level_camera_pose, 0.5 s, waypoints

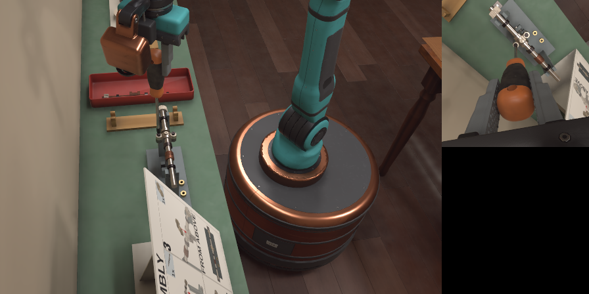R -82 502 631, 0 100 0, 94 0 -33, 31. Camera 1684, 6 75 66, 100 -8 0
R480626408500600500594500467031

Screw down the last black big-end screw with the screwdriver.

R479626408500600500577500563000
